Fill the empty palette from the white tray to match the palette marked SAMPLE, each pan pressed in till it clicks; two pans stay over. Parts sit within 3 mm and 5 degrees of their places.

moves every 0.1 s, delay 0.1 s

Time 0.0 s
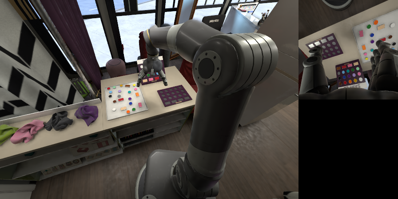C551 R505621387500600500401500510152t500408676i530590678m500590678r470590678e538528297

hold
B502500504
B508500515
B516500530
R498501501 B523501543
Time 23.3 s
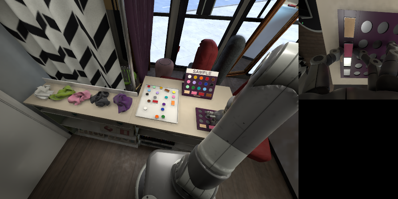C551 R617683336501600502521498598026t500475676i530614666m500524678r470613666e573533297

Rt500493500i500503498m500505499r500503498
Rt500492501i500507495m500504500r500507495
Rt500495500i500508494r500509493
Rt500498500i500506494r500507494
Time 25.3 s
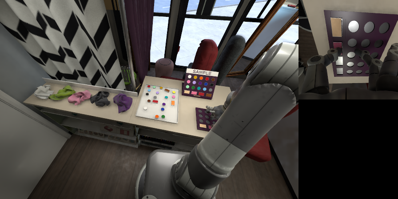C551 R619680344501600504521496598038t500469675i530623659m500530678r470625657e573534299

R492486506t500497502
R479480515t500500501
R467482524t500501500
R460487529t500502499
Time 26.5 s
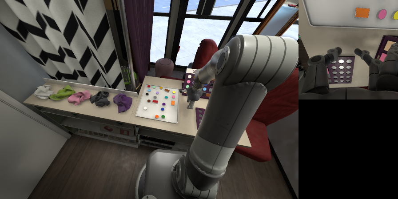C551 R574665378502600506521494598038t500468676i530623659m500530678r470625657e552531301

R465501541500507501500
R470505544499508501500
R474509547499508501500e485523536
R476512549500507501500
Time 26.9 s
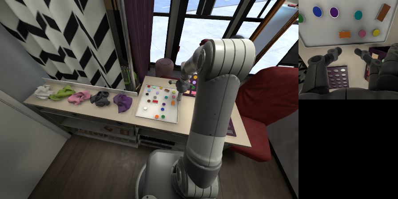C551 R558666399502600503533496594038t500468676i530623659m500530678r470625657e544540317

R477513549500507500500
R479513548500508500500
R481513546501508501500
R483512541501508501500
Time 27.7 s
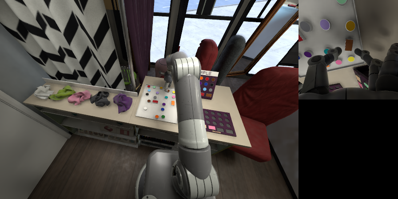C551 R544677431501600500553499585038t500468676i530623659m500530678r470625657e536565340

R501505501
R501503500
R500502500501500500500
hold
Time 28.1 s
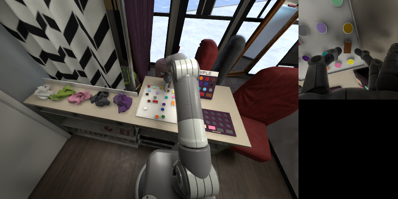C551 R543679432501600501555498583038t500468676i530623659m500530678r470625657e536567342

hold
hold
R500506499
R500513498500501500500
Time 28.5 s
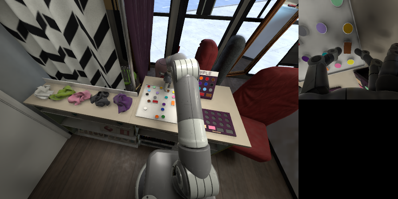C551 R543679432501600502555498583038t500468676i530623659m500530678r470625657e536567342

R500514498
R500510499
R500504500
hold
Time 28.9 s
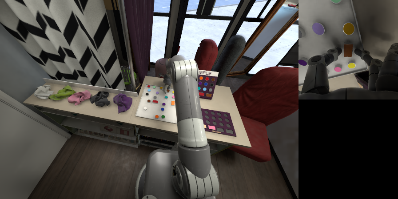C551 R543684431501600501556498583038t500468676i530623659m500530678r470625657e536569343

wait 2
Rt500509500i500502498m500491500
Rt500503499m500496499r500499501
Rt500503499i500499501m500495499r500497503
Rt500505500i500503497m500495500r500500499
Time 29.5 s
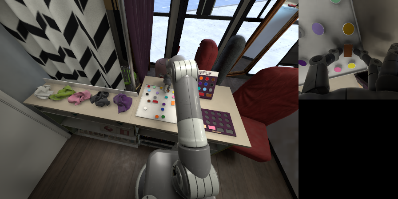C551 R543684431501600502556498583029t500472676i530622660m500524678r470625657e536569343

Rt500504500i500503497m500496500r500501499
Rt500504500m500496500r500502498
Rt500501499i500502498m500497499r500500501
Ri500500499r500494505
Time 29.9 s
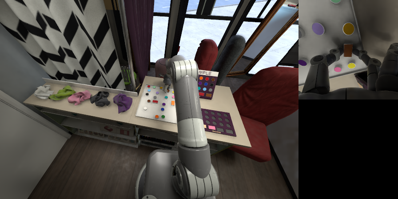C551 R543684431501600502556498583025t500474676i530621660m500523678r470625657e536569343

R500495500i500499501
R500487500t500503500i500499501m500496499
R503476496500498500500r500501499
R507468488500497500500
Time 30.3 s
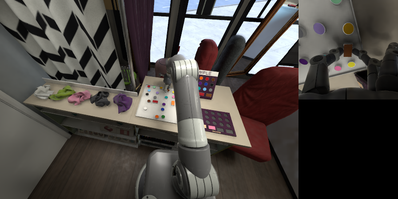C551 R543681431501600502556498583025t500474676i530618663m500522678r470615665e536568342

R512463480500497500500
R517462473499497500500
R519462469499497500500
R520463467499497500500
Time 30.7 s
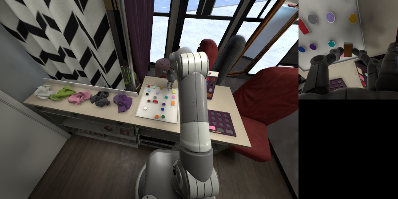C551 R550664421501600502552498586024t500474676i530619662m500522678r470615666e539551329

R520463467499497500500
R521463467499497500500
R521463467499497500500
R521463467499498500500
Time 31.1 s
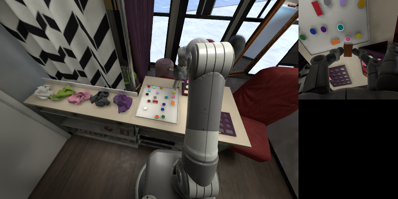C551 R557650409501600503548497588024t500474676i530619662m500522678r470615666e542540318

R523467466498498500500
R528475464498497500500
R533487463499497500500
R536500465499497500500
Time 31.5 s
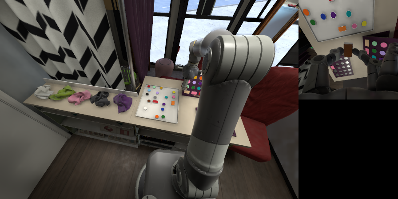C551 R570635391500600503544497590024t500474676i530619662m500522678r470615665e547529299

R538510467499497500500
R539518469499497500500
R539521469499497500500
R539521470499497499500
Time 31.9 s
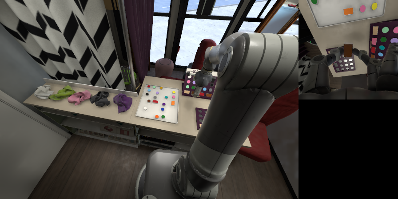C551 R586640377500600502539498592024t500474676i530619662m500522678r470615665e551528294

R538521470499497499500
R538521470500497500500
R539521470500498500500
R538521470500498500500
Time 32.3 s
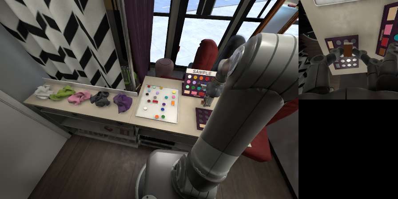C551 R601649365500600502535498594024t500474676i530619662m500522678r470615665e555528294

R538522470500497499500
R538521470500497499500
R538521470500497500500
R539522470500497500500
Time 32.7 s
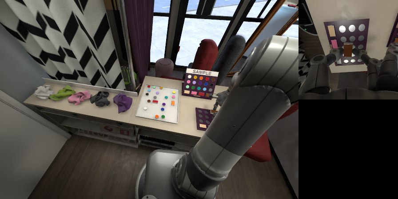C551 R618658352500600502531498595024t500474676i530619662m500522678r470615665e562530295

R539521471500497499500
R538521471500497499500
R535520472500497499500
R531519475500498500500
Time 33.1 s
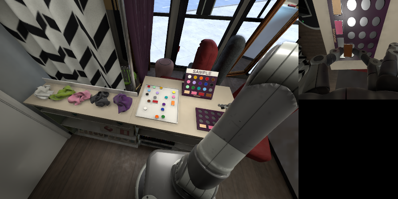C551 R638669337500600501526499597024t500474676i530619662m500522678r470615665e576535298

R525516480500497499500
R518514486500497499500
R510512492500498499500
R504509497
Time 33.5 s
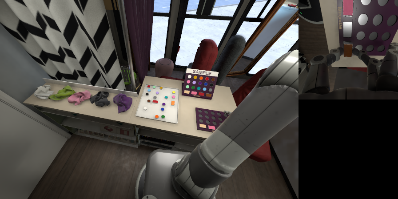C551 R648676330500600502522499598024t500474676i530619662m500522678r470615665e584539298

R500506499500499500500
R500503500
hold
R500500500
